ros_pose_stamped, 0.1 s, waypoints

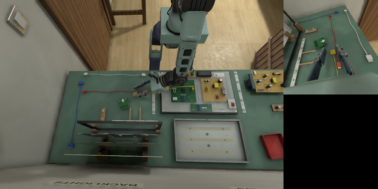R 395 -234 60, 6 -79 -62, -100 -9 2, 39. Base. Camera 732 -149 880, -36 -7 -93, -4 100 -5
pose: {position: {x: 0.3954, y: -0.2344, z: 0.0599}, orientation: {x: 0.665, y: -0.604, z: 0.318, w: 0.302}}
gripper: {position: 0.0390}
base: {forward: 0.0000, left: 0.0000, turn_left: 0.000}

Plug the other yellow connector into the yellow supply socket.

pose: {position: {x: 0.3933, y: -0.2363, z: 0.0355}, orientation: {x: 0.662, y: -0.608, z: 0.318, w: 0.301}}
gripper: {position: 0.0330}
base: {forward: 0.0001, left: 0.0004, turn_left: 0.000}
